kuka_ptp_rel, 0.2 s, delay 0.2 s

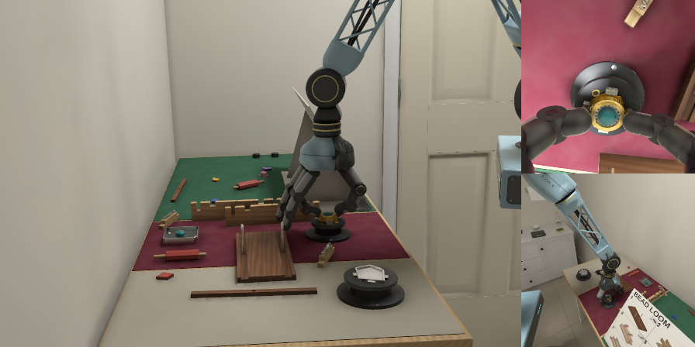R joints -40 26 -18 126 17 30 -20, 522 217 49, 0 0 -100, 87 49 0, 29, tips 0 -28 158, 30 99 175, 0 25 160, -30 99 175. Torso joints 488. Base. Camera 225 1454 468, 33 -91 -25, -94 -33 -4

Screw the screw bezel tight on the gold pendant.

PTP_REL {A1 -0.05, A2 -0.01, A3 0.00, A4 0.01, A5 -0.04, A6 -0.01, A7 0.07}
GRIP(26.8)
SET_thumb({thumb_x 0.0, thumb_y -6.1, thumb_z 1.7})
SET_index({index_x 0.0, index_y 1.6, index_z -0.3})
SET_middle({middle_x 0.0, middle_y 8.2, middle_z 2.7})
